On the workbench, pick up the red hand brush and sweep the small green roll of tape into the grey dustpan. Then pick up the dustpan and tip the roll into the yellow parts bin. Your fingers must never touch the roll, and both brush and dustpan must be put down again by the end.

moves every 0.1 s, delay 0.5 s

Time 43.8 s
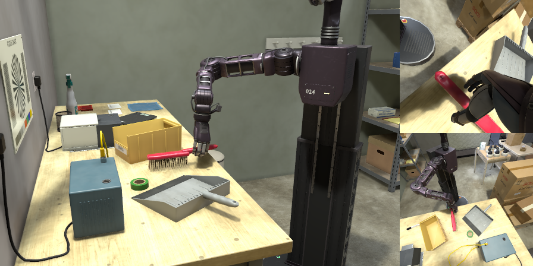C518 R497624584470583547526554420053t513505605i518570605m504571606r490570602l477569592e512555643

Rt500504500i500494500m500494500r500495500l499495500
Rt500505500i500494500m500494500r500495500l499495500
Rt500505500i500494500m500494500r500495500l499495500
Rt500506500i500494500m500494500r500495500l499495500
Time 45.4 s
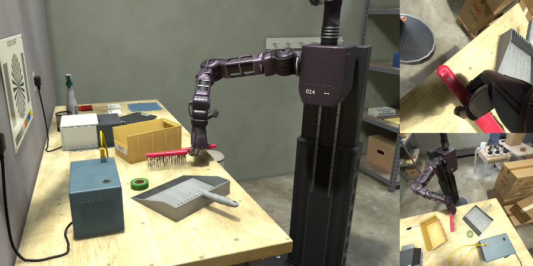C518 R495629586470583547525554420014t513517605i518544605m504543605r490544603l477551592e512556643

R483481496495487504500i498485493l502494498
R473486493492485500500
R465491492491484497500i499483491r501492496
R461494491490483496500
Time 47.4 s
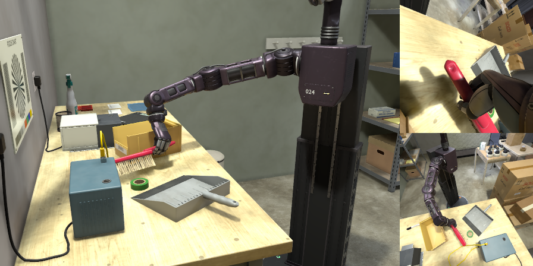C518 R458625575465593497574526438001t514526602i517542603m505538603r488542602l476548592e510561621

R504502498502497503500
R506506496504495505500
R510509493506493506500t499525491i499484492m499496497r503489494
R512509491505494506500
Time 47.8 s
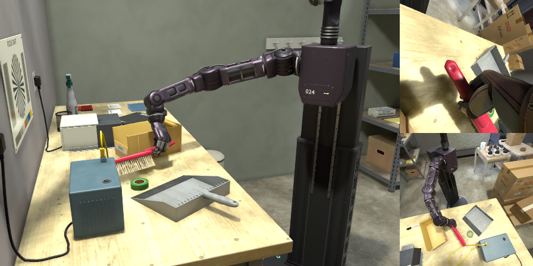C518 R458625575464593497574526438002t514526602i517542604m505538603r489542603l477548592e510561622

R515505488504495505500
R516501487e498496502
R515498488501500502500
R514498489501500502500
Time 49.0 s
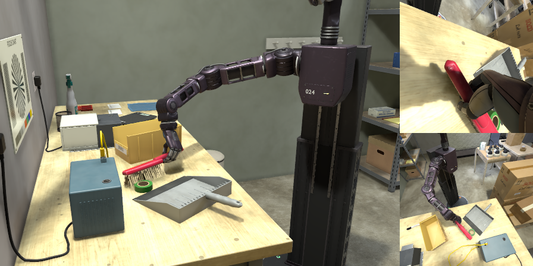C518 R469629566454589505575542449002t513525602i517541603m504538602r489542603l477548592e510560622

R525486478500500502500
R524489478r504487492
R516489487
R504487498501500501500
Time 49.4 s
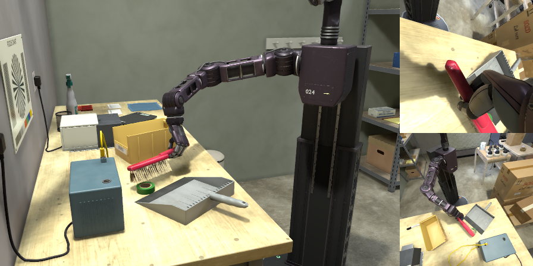C518 R474621561453588505575542449002t513525602i516541603m504538602r489542603l477548591e509557623

R488486509505500506500
R477488516510500512500e498486495
R472493519514500516500e498483491
R474498518513500516500e498486490
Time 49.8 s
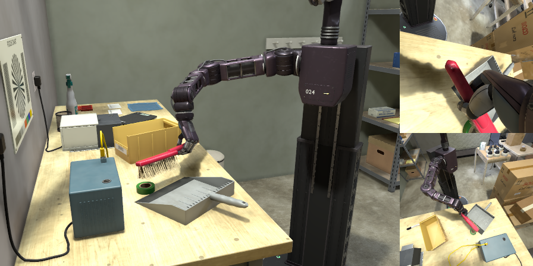C518 R483616552452588505575544450002t513525602i516541603m504538602r488541602l477548591e509555620

R483500512509500511500
R494499505
Rt500524492i500487494m500496497l502497499
hold
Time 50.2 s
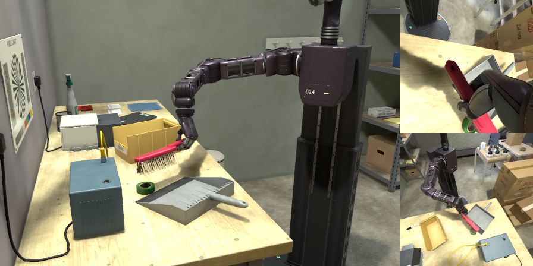C518 R480611554446583512571553454002t513525602i516541603m504538602r489541602l477548591e509552618

hold
R496504504497498498500
R490510510495496495500
R482517516492493492500
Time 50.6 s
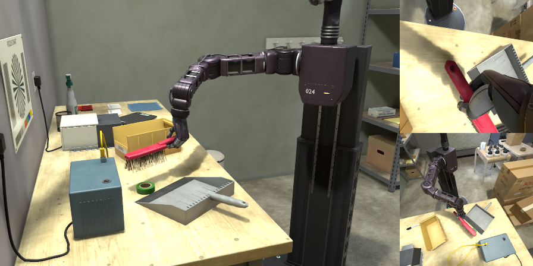C518 R471611560435572522563568462002t513525602i516541603m504538602r489541602l477548591e508549616

R477521520490491489500i499488495m500496498l502496499
R477525519489491489500
R483528514489493489500
R495524505492495492500i499485493
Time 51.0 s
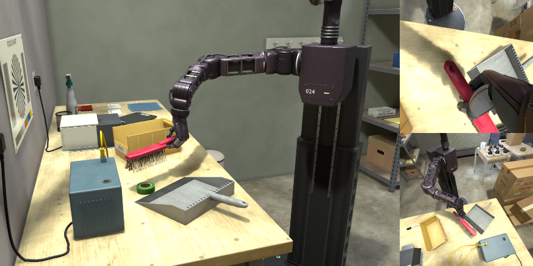C518 R470612560436574520564566462002t513525603i517541603m504538602r489541602l477548591e508550617

R505518498495498495500
R512509493497499498500
R514503493t500525491i498488494
R512498494
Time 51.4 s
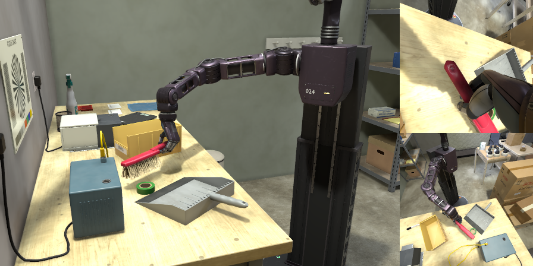C518 R463620566445584506576552462003t513525603i517543604m504538602r489541602l477548591e509554619

R509496495
R507495495i500486493r503486491l502496498
R507495496
R508495496
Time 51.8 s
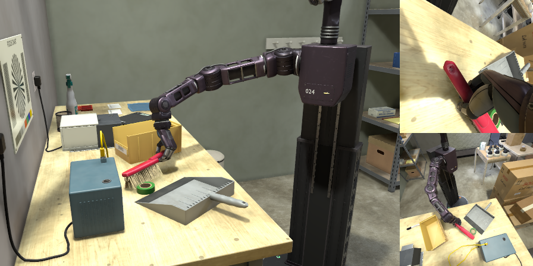C518 R463629566453588497582542462003t513524603i519542604m504538602r489541602l477548591e510560616

R509494496i499490496m500496497r502487492
R509494496
R510493495t500524492i497493497
R511491494i495495498m500497498l501496499
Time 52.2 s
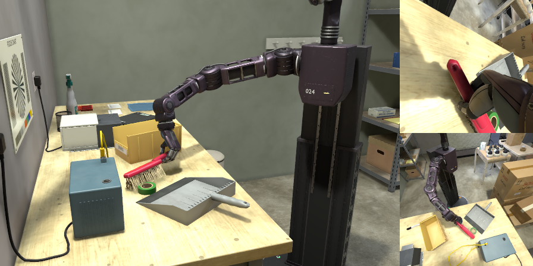C518 R466628564453588497582542462001t513525603i517541603m504538602r490541602l477547591e510559617

R512487493i496493497e497491502
R514485492i498488495r502487491
R516483491i499485493
R520483488500500501500
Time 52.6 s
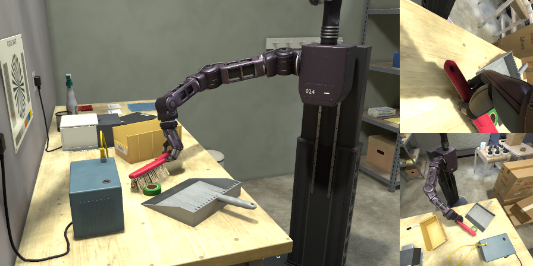C518 R469626562453588497582542462002t513524603i522540603m504538602r490542602l477548591e509558618

R523483486i498487494
R526486484500500501500
R525488484500500501500i500486494l503496498
R517488489i501484493
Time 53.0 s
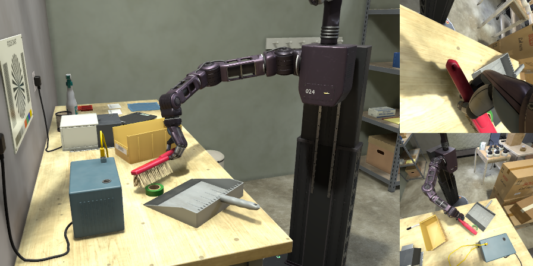C518 R473623559453588497582542462002t513526603i518543604m504538602r490542602l477547591e509556619

R504487498500500502500
R489486509504500507500i499486493l503497499
R478488517508500513500
R473493520511500518500i498489494l502497499
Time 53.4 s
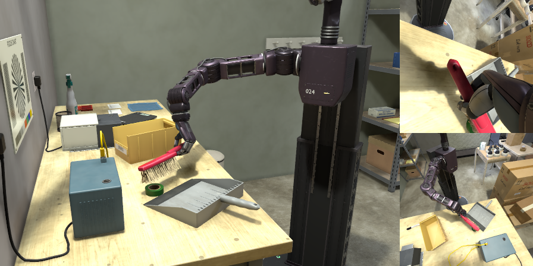C518 R481617554452588498582543462002t513526603i515542604m504538602r490541602l476547591e509553620

R474498518511500518500t501525491i498492496e499493498
R484500512507500512500i497495498
R494499505i497497499
R501498501500500502500i498490496
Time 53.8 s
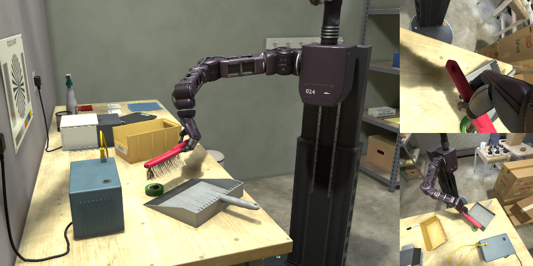C518 R481612554447585501579549464002t513525603i518541604m504538602r490542602l477547591e508550619

Rt500522493i499486494
R502499500i500484493
Ri501482491
Rt501523492i501484492
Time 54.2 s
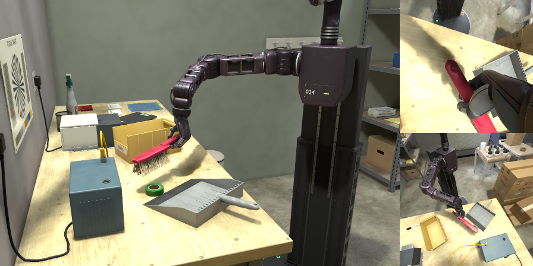C518 R472611560433573511568567471002t513525603i518541603m504538602r490542602l477548591e508548619

R503498500t501524491i500487494m500496497
R509500497499501500500t501525491i500490496
R517502492498502499500
R529504485497504499500i500487494m501497499
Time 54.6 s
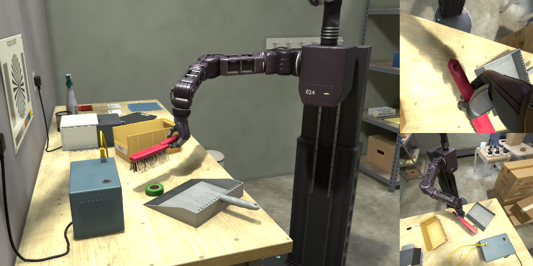C518 R472611560432572511567568471002t513526603i515543604m504538602r490542602l476547591e508548619

R538506480497505498500i502483492
R545507476496506498500i501485492m501496498
R549508474496507497500i499489495m500495497
R548510476495507497500m500494495
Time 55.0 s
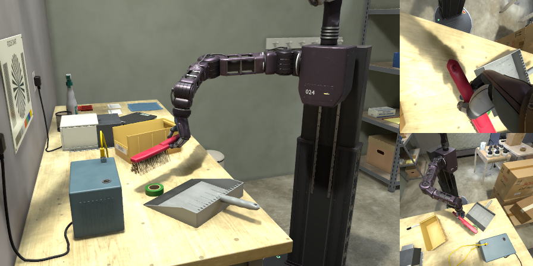C518 R473611560432572511568568471002t513526603i516541604m503538602r490542602l476547591e508548619

R542513480496505497500e503506485
R532519489496503497500i500487494m500496498e502507492
R522523498496501497500t500524492m501499500
R519522505496501498500
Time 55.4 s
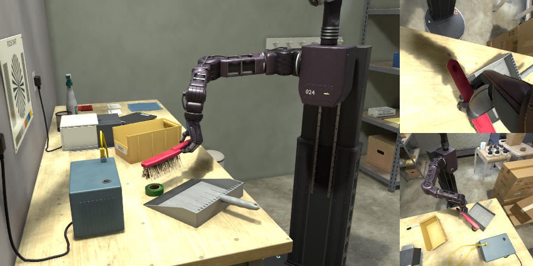C518 R486614553435575513567565465001t513525603i517541603m505538603r490542602l477547591e509550615

R520514507497503499500i499490495m501498498
R526506508498505499500i499491496m501496497
R529501509499506500500
R530499509499507500500i498494497m500494496
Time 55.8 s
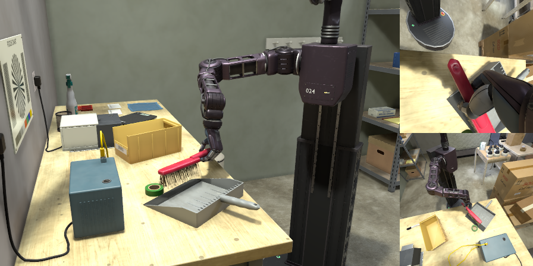C518 R502620545439578514567560457002t513526603i516541604m503538602r490541602l476547591e510553609

R531499509499508500500i498494498m499492495
R531499509500508500500t501524491i498493497r502487491
R531499509500507501500i498490496m500494496
R531499509500507501500i498488494
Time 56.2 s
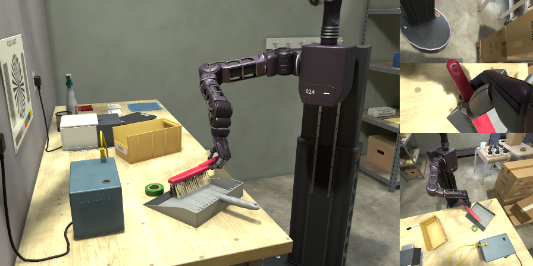C518 R512627547443581515567556451002t513525603i519540603m505539602r490542602l477547591e510557612

R530498509499507501500t500522492i499487494m500496497r501488492e501500495
R531498509500508500500t500521493i500485493m501499500r501489492l503497499e501498492
R531499508500507500500e501496489
R530499508500507500500i500487494m501497498r500489492e501495488
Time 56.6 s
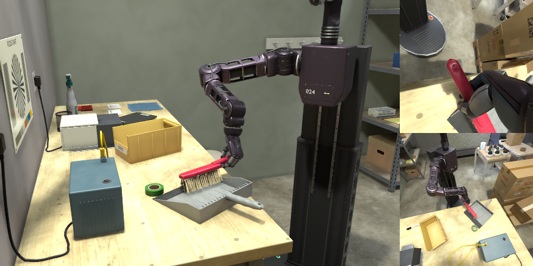C518 R522627551444581520562556445002t513526603i519543604m505538602r490542602l477547591e510557612

R529499509500507501500t500522492i499490496m501495496r501489492e502494485
R526499508500507500500r499490493e502492485
R520498506500505500500i499489495m500493495e502490486
R509489502i500487493m499492494r505487492e500482491
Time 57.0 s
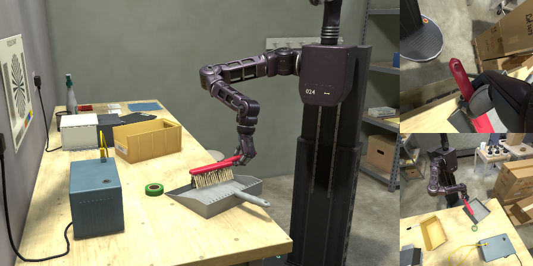C518 R534627555446580525556557440000t513527602i516542604m503539603r491542601l477547591e510558610

R498480498500501500500i498489495m499493495e499475496
R484471491501502498500t501524492i498496499m500496497e496473507
R473467486502504495500t501523492i500491497r504487492e495475514
R464467481503505492500i501486493
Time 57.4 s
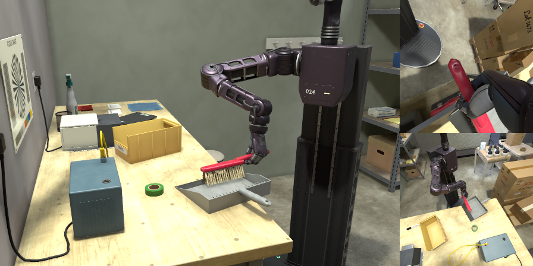C518 R545627559449580531550557434001t513527602i517542604m505538602r487542601l476547591e511555603

R458469479503505490500i498487494m500497498r503488492
R455472477503506489500i497492497r502488492
R454475477504506489500i499491496r501489492e502487494
R454480478504505490500i500487494m501497499r501489493e504487485
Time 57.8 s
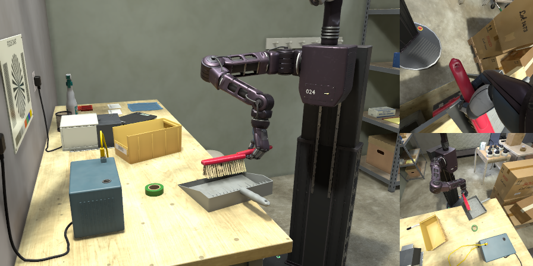C518 R544620558451581533549556434001t513526602i515542604m504538602r488541601l476547591e511547603

R451485478503505491500i501484492m501498499r500491493e506489479
R450492480501505492500i501486493m501496498r499492494e507495476
R453497483501504493500i500490496m500495496r500490493e509501470
R463500488500502495500i500493497m500494495e509502471
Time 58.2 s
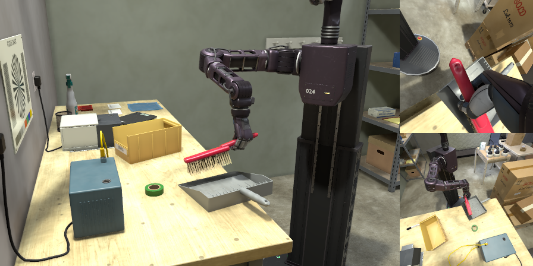C518 R529609550466585540552552432001t513527602i516542604m503539602r491542601l477547591e510541607

R473500491500501497500t502522492i500491496m501495496r499491494
R486500496i500489495m501496498r498492494
Ri498496498m499491494
Ri498499500m499490493r501490493
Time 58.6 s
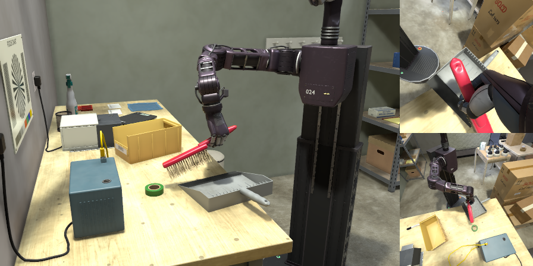C518 R510603541482587546554548431000t513527602i517539603m504539603r491543601l477547591e512538599

Ri499494498m499492495
Rt502520493i498489495m500495496r501491494
R500499496t502519494i498487494m500496497r500492495
R498500491501500501500i499486494m500494497
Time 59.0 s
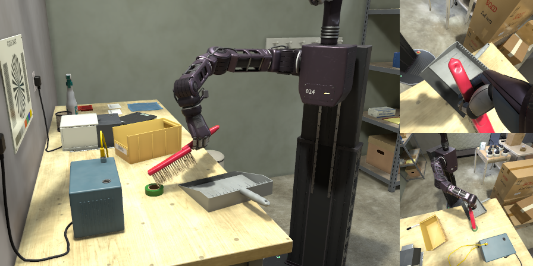C518 R498603537489588547556545430000t513527602i519540603m506539602r490544601l477548591e515540590

R498503489i500486494m500495497r502491495
R500507493t501521493i500488495m501496498
R502508501t501522492i499491496m501498498
R504504511t502523492i499493497r500492495
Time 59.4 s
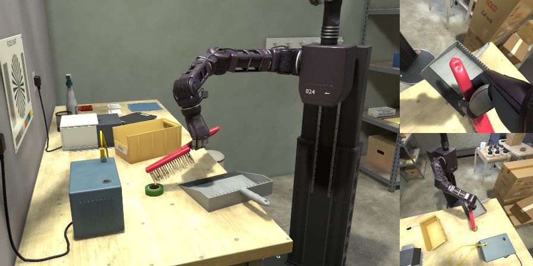C518 R498603538488588547556545430000t513529602i517543604m504538602r490544600l477548591e515540590

R506500521500500501500i500490495m501494496
R508498528
R511498532501499500500m500493495r501491495e488487536
R513498533501499500500i500491496m499490493
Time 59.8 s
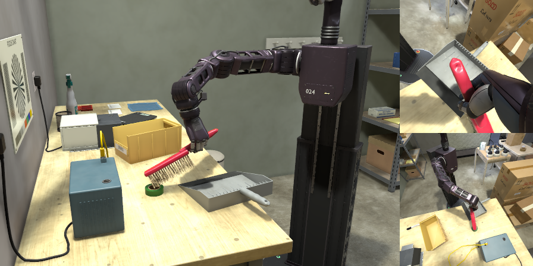C518 R497606534488587548556546431000t513526603i517540603m503539603r491544601l477548591e517543585

R516498533501499500500
R520498531501498500500t501522492i499494498m500492495r502491494
R524498529501497500500i498499500m500494496l503496498
R527498527502496500500i498497499m500495497
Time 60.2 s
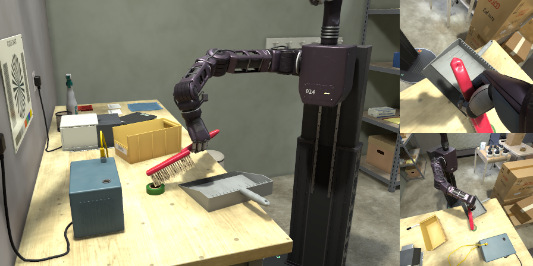C518 R498607541488587548556546431000t513527603i517540603m505539602r490544601l477548591e514541593

R530498525502495501500i498490496r500493495e498494523
R533498524502494501500t501520493i498487494m501496497l503498499e499494520
R534498522501494500500i498486494m501498499e500494518
R535498522502494500500i499485493m501496497
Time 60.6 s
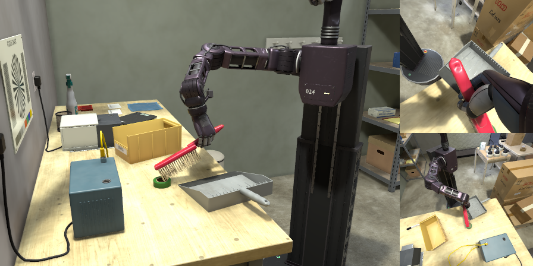C518 R504606554487587548558546433000t514527603i520540603m504538602r490544601l477548591e510537607

R534498522502494500500i499490496m500493495r500493496
R534498522502494500500i498498499m501493495l502497499
R534499521501494500500
R534498521501494500500t503521492i497496498m500492495l502497499
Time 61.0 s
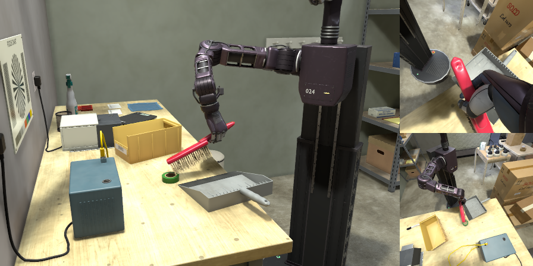C518 R516606565482585549562548439000t514529602i517542604m504539602r491544600l477548590e509534619

R533498521501494500500i498490496m501496498e501498507
R532498521502494500500t502520493i498487495m501494497
R528499517501495500500i498485495m501492496l502498499
R522499513501496500500i497487496m502493497r500493496
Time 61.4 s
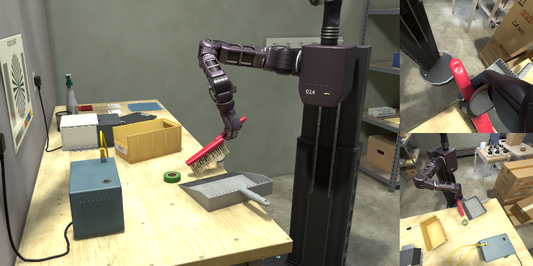C518 R529606574479584550568550445000t513528602i519542604m503539603r491545601l478550591e509534624

R513499508t503522492i497486494m502494497
Rt505525490i496484492m501493495
R502500500500500501500t506527490i495488494m500491494
Ri496494498m500490493
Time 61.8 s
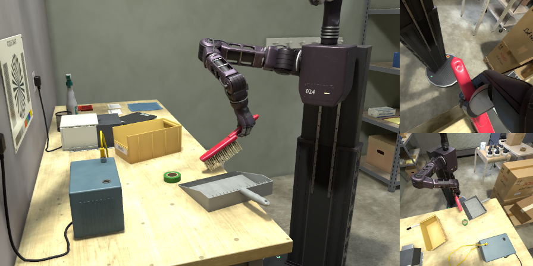C518 R540605582475583549571550451000t513530602i519543604m502540603r491545601l478550591e509533626

R502499499
Rt504524491i496490496m501491494
R501498500i497479490m501493495r500494497l501498500
R501495500i498477489m501493496e500495502
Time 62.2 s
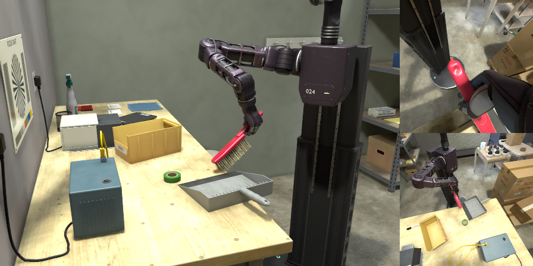C518 R546605586474583549573550454000t512527603i520539604m504538603r490546601l478550590e509534626

R501488500e500488502
R502479499i499486494r501493496l502497499e500479501
R502473499t504525491i498489496m501493495e500475503
R501471500i498488494e501475503
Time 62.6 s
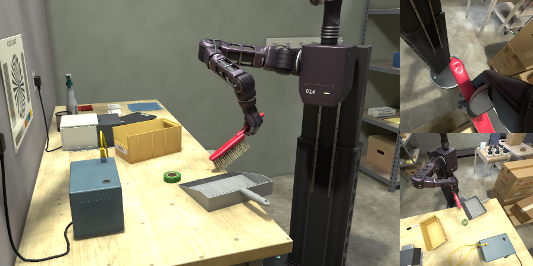C518 R546605586473583550573551455001t513528603i516545606m503538603r490545600l477549590e509534626

R501474500e500477504
R501475500t505527490i495487495m501492495r501494497e500477502
R502476500i496493497m501491494e500477501
R501476499e500476502
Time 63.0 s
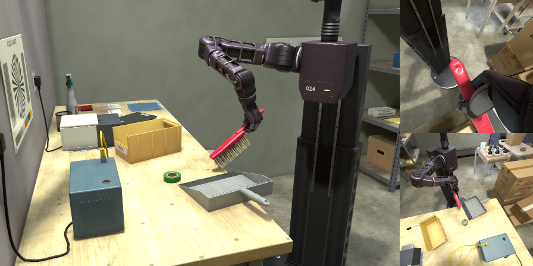C518 R546601586473583550573551455000t513527603i518541604m503538603r490545601l477549591e509529626

R501477499i494484493m501493496l501498499e500478502
R501478499i497479490r500495497e500479502
R502482500t504526490i499478488m501493495e500481501
R502488500i500481490m501492494e500484499
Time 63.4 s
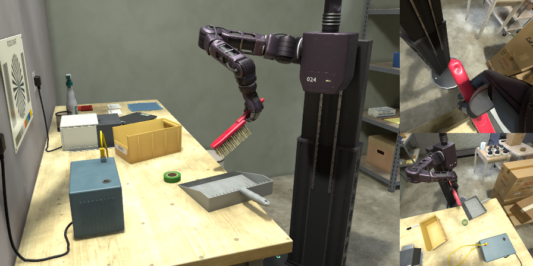C518 R546591586473583549573551455001t513526603i521541605m504538603r490545601l478549590e509520627

Ri499488495m501491493r500494497
Ri499491496
hold
Ri499485493l501499500
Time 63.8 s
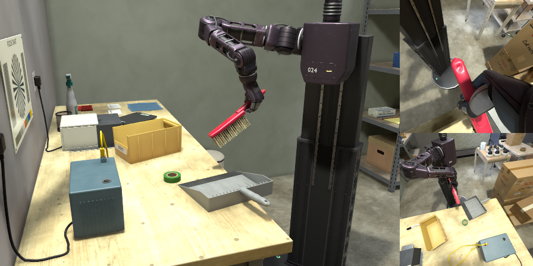C518 R545582586473583549573551455001t514527603i516542605m504538603r490544600l477548590e509511627

hold
R500499499
R494501499499498500500i499484492l501498500
R485503499499495500500
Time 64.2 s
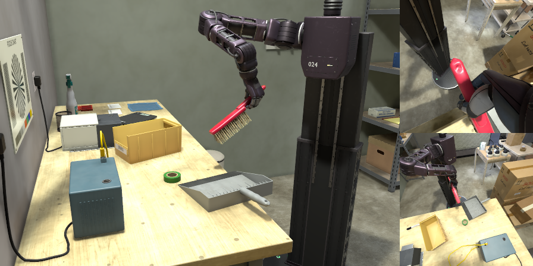C518 R546579586473583550573551455000t514527603i517541604m504538603r489544600l477549590e509507626

R475505499500492500500
R466507498500490500500i499486493l502497499
R458509497500487500500
R453510497500485500500
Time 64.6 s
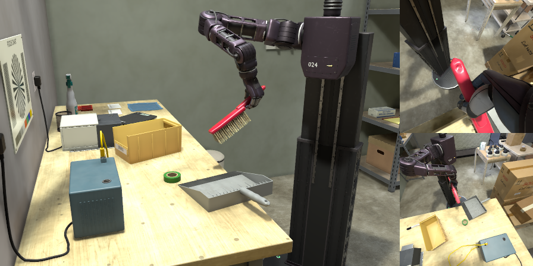C518 R545579586473583549573551455000t514527603i517541605m504538603r489544600l477549590e509507626

R450511497500484500500e499503498
R449511497500485500500t502525490m501491493e499503494
R451511496499485500500e499503490
R454512495499486500500
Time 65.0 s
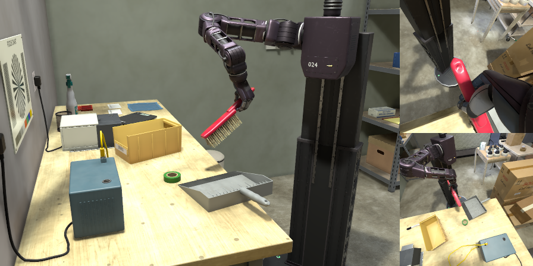C518 R534582585469583546579549463000t514527603i517539604m504538603r489544601l477548590e509509628

R457512494499487500500
R460513493500489501500
R465514491500491501500
R470514490499492501500
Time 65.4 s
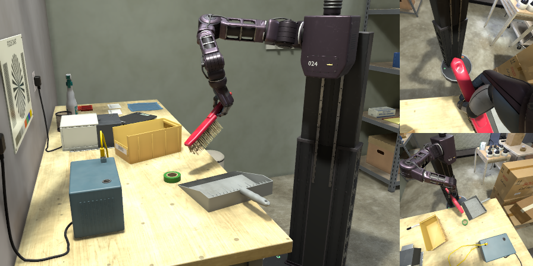C518 R513587584462584540585548481000t514527603i517539603m504538602r489544600l476548590e509510628

R478512492499494501500
R485508494499496502500
R493503497
hold
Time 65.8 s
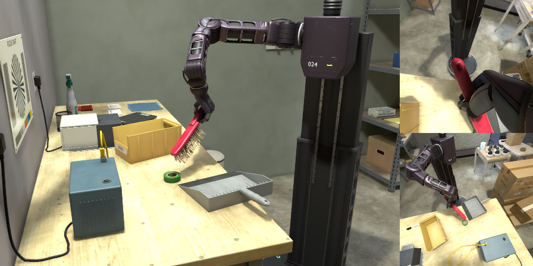C518 R496593581457584533588547495000t513527603i517539603m504537602r489544600l476548590e508513622

hold
R503499500
R504502500500498501500
R506505501500497501500
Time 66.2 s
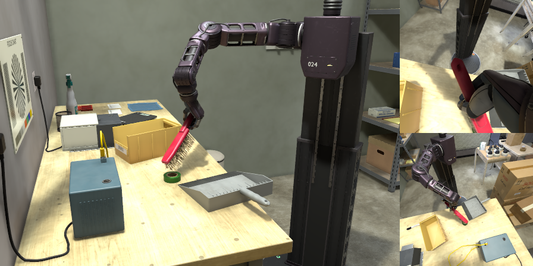C518 R487597578455584530588547501000t513527603i517539603m504537602r489544600l476548590e508517615

R507507501500497502500
R506508501500498501500
R504509500500499501500
R503508500
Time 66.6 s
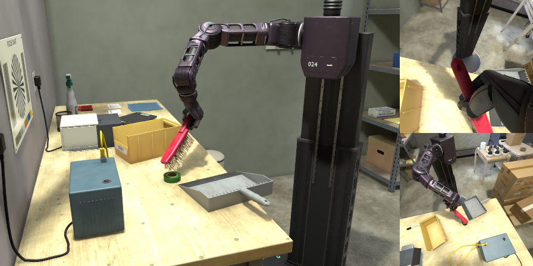C518 R487598578454584530588548501000t513527603i517539603m504537602r489544600l476548590e508518614

R507505503e499499500
R513501506499499500500
R518499509499498500500t501525491r501496498
R521498511
